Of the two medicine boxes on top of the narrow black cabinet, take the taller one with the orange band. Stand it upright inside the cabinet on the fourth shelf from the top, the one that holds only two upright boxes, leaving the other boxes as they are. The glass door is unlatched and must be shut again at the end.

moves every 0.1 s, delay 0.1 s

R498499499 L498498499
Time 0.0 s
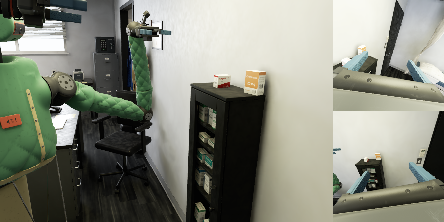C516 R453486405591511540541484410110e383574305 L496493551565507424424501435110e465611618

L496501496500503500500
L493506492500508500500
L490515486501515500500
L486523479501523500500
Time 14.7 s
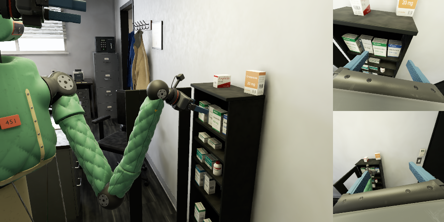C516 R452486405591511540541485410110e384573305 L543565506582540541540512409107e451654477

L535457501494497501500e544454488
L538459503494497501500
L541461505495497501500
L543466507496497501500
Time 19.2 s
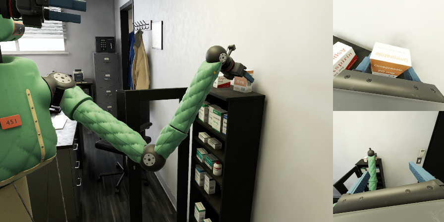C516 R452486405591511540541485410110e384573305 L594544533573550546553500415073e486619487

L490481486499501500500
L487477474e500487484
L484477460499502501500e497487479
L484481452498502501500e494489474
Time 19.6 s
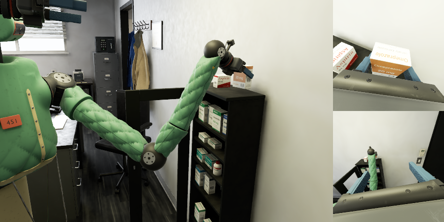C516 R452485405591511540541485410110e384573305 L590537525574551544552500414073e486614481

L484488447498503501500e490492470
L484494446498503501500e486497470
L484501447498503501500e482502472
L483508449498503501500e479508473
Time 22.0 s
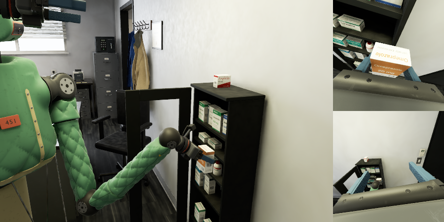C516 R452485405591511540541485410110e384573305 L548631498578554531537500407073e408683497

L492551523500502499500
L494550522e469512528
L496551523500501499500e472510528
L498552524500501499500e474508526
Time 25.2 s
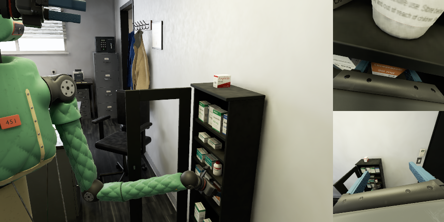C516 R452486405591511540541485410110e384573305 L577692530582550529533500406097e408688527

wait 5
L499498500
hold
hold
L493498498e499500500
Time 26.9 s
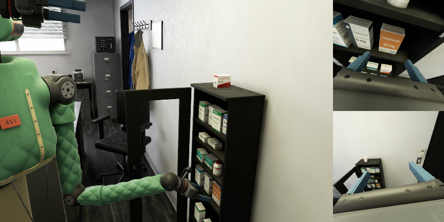C516 R452485405591511540541485410110e384573305 L547689521582549528532501405098e377692522

L446502494504503501491e451499508
L447503498506504501500e451497513
L451504500506504501500e454496514
L470502501504503500500e475498517
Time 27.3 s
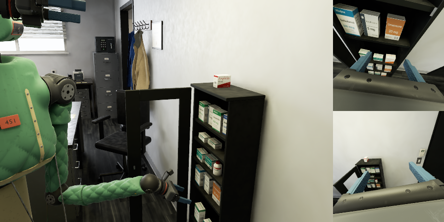C516 R452485405591511540541485410110e384573305 L524690518583549528527508404089e355690527

L489501501e497500521
Le510501523
Le511501523
L494500502501501500495e504500523
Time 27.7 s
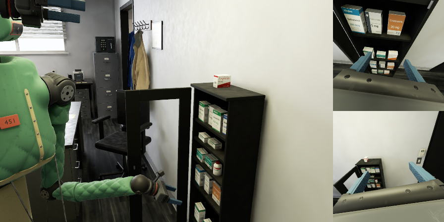C516 R452486405591511540541485410110e384574305 L519690518583548527526510404089e354690537

L472502502504503501500e481495522
L453504503507505501491e459490522
L445505504509506501500e450486521
L446506506510506500495e451484522
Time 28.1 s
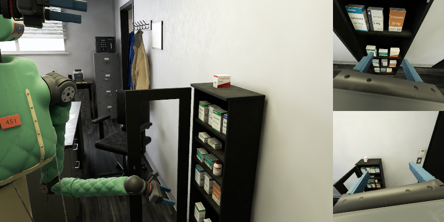C516 R452485405591511540541485410110e384574305 L505692519584547527521518404080e338686547

L449507508510505500500
L448509510512506501495
L448508511514506500500
L447507512515507500495
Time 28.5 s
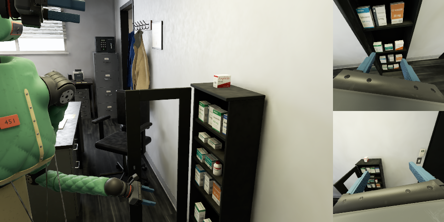C516 R452486405591511540541485410110e384574305 L482695522586543527512535407070e316676557

L450506513515507500500
L452506515517507500497
L457505517517506499500
L462504518517506499500
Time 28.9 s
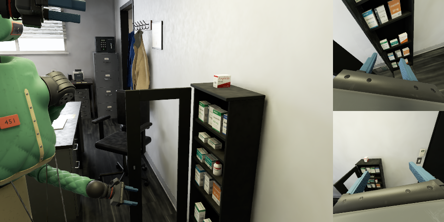C516 R452485405591511540541485410110e384574305 L461698527589536527503556417062e297662567

L467504518518506499500
L471503520518506499496
L475502522518505499500
L480501522518505499500
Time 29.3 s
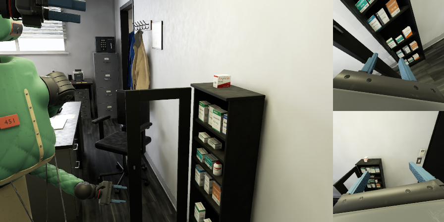C516 R452486405591511540541485410110e384574305 L447699535592527528497576435058e287651576

L484500523517506498500
L487500524517506498497e500482531
L491500524517506498500e503485530
L495499525517506497500e506488528
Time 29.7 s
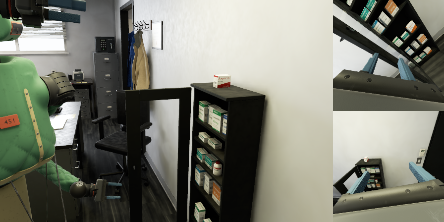C516 R452485405591511540541485410110e384574305 L441699545595518526494590457055e286642588

L499498524517506496500e509490528
L502497524517506496500
L506497524516507496500
L513496523515508496500
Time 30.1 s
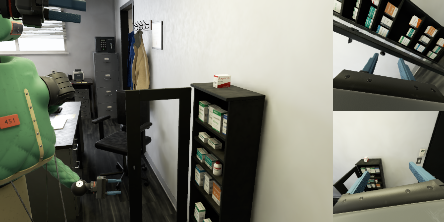C516 R452485405591511540541485410110e384574305 L441699555598507520497598482055e291637601

L524495521514509497500
L532496517510507498500
L535498511505504499500
L530498505
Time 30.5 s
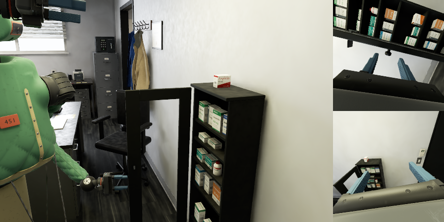C516 R452485405591511540541485410110e384574305 L452698563600500509500600500055e301639611

L522498502
L513499502
L505499501
hold
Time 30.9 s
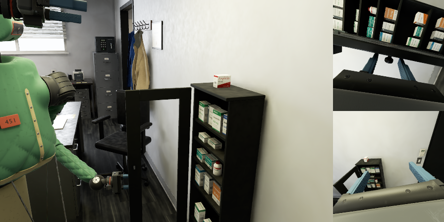C516 R452486405591511540541485410110e384574305 L461697564600500509500600500055e305643610

hold
L499499501500500499461
hold
L499500500500500500500
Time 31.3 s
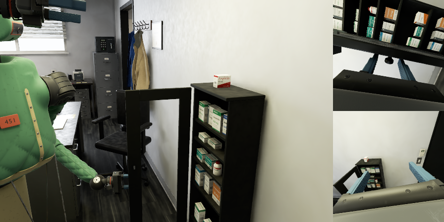C516 R452485405591511540541485410110e384574305 L461697564600500509500600500047e305643611

hold
hold
L499499501
L499499501500500500491e502500502
Le502501501
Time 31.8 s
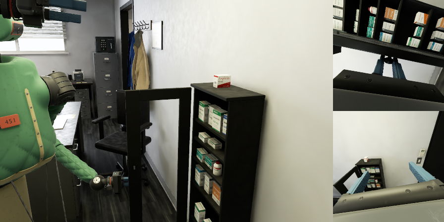C516 R452485405591511540541485410110e384574305 L461697564600500509500600500022e306643611

hold
hold
L501499495
L503499487500499500500
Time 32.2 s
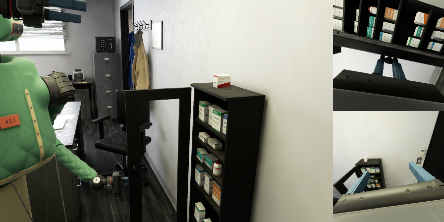C516 R452485405591511540541485410110e384574305 L461697563600500509500600500022e306643610

L506499478
L510499471500498500500
L515499463e508530466
L520499458499498500500e513534462
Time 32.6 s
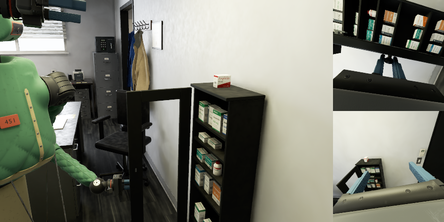C516 R452485405591511540541485410110e384574305 L464697553599500512500600501022e306653598

L525499456499498500500
L529499456499497500500
L532499459500497499500
L535499461500498499500
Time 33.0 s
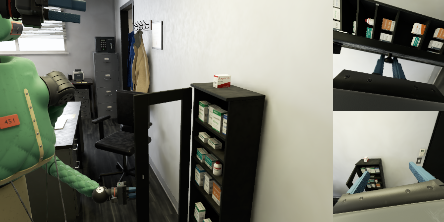C516 R452486404591511540541485410110e384574305 L475697533599501516499600500022e314668578

L538499464499498499500
L541499467499497500500e538529459
L543499470499497500500e541527460
L546499473500498500500
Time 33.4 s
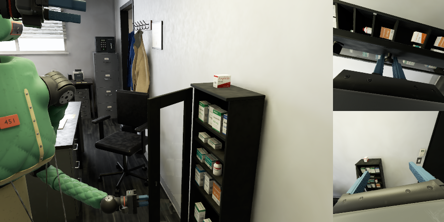C516 R452486405591511540541485410110e384574305 L492697517598500520500600500022e328681560

L547499477500498500500
L549499480500497499500
L550499484499497499500
L552499487499498500500
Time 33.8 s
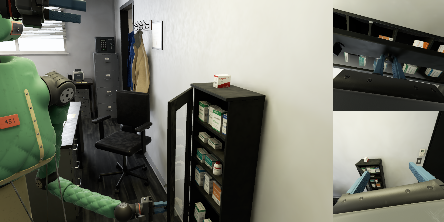C516 R452486405591511540541485410110e384574305 L512697507597500524500600501022e347689544

L554499491500499500500e555510479
L553499495500498500500e555507483
L552499499500498500500
L552499502500498500500
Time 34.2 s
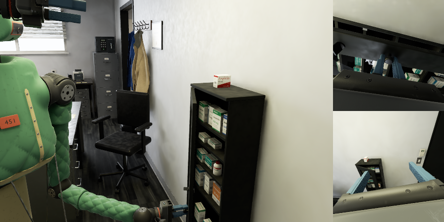C516 R452486405591511540541485410110e384573305 L535697502596500528500600500022e369692536

L549499505500497500500
L543499507
L533499507500499500500
L525499507500499500500
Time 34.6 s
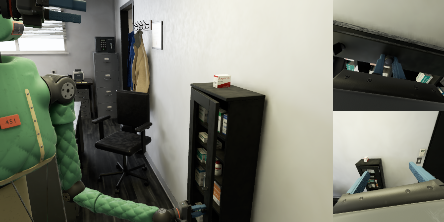C516 R452486405591511540541485410110e384573305 L555697504595500532500600500022e386691531

L517499505
L510499504500500500533
L504499502
L504499502
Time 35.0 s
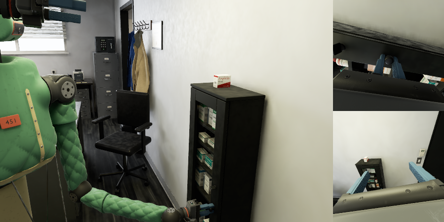C516 R452485405591511540541485410110e384573305 L561697505594500533500600500025e390691530

L502501502
R500499503
L499500502500500500472
L499499502
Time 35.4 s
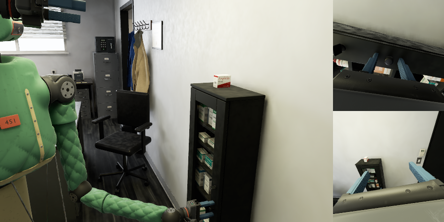C516 R452486405591511540541485410110e384573305 L561697505594500533500600500055e390691530

hold
hold
L499499501500500500523
L494500499
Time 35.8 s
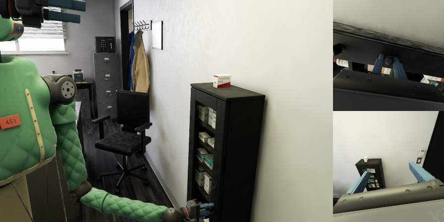C516 R452486405591511540541485410110e384573305 L561697505594500533500600500027e390691530

L487500497500500500532
L477499493
L468498490499500500523
L459499488
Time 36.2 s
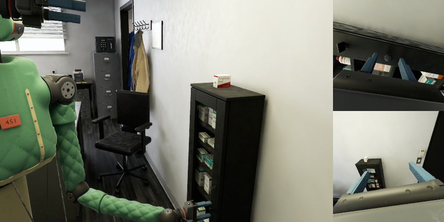C516 R452486405591511540541485410110e384573305 L554697503594500533500600500069e382692529

L457499486500500500505
L459499487
L464499489e475499499
L475499493
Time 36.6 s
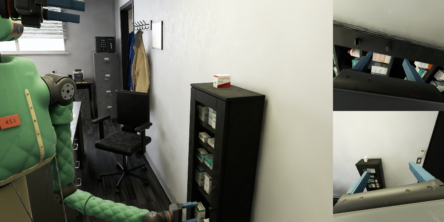C516 R452485404591511540541485410110e384573305 L536697497595501533499600500084e367692529

L484500495
L492500498
hold
hold
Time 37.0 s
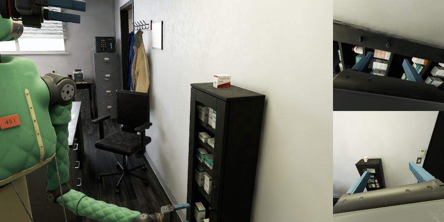C516 R452486405591511540541485410110e384574305 L530698495594500533500600500084e363691529

hold
L499498501
hold
L499499501
hold
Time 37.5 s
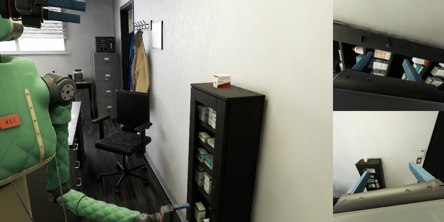C516 R452486405591511540541485410110e384573305 L530697495594500533500600500084e363691529

hold
hold
hold
hold
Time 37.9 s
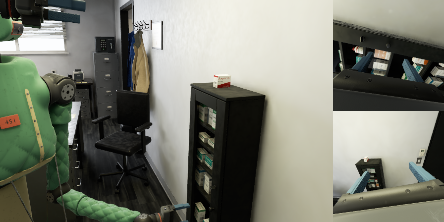C516 R452486405591511540541485410110e384573305 L530697495594500533500600500084e363691529

hold
hold
hold
hold
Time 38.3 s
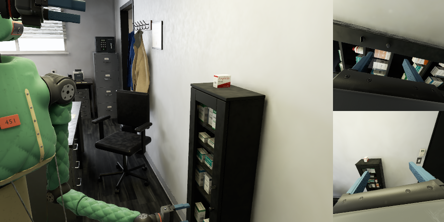C516 R452486405591511540541485410110e384573305 L530697495594500533500600500084e363691529

done
